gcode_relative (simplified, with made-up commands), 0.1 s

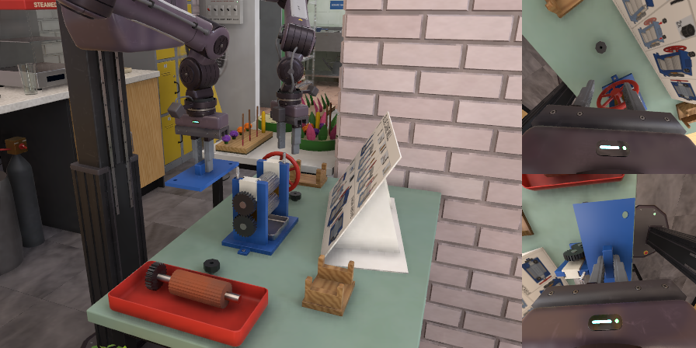R 327 -117 207, 0 0 -100, -100 -9 0, 15. L 401 179 183, 0 0 -100, 88 -47 0, 53. Base. Camera 908 -932 552, -44 83 -35, 88 47 0

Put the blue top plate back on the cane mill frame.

T1 G91 G1 X12.0 Y17.7 Z13.0 A0.0 B0.0 C0.0 S0.0
T2 G91 G1 X0.0 Y10.9 Z-24.3 A-0.1 B0.1 C6.5 S52.7
